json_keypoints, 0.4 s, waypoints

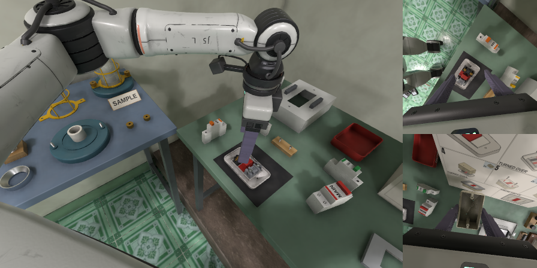R 393 -384 154, 0 0 -100, -44 -90 0, 65. L 470 33 82, 0 0 -100, 99 16 0, 90. Base. Head 21 48. Camera 144 28 456, 63 24 -74, 35 -94 0
{"right": {"points": [392.2, -384.1, 273.7, 411.4, -346.0, 153.7, 374.0, -422.4, 153.6]}, "left": {"points": [470.2, 33.0, 202.2, 524.1, 41.3, 82.1, 416.0, 24.0, 82.3]}, "base": [0.0, 0.0, 0.000], "head": [0.359, 0.838]}

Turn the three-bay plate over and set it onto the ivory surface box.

{"right": {"points": [392.9, -384.3, 273.9, 409.8, -347.8, 154.0, 375.2, -420.1, 153.9]}, "left": {"points": [469.0, 36.8, 186.2, 519.1, 15.2, 66.1, 418.2, 57.7, 66.3]}}
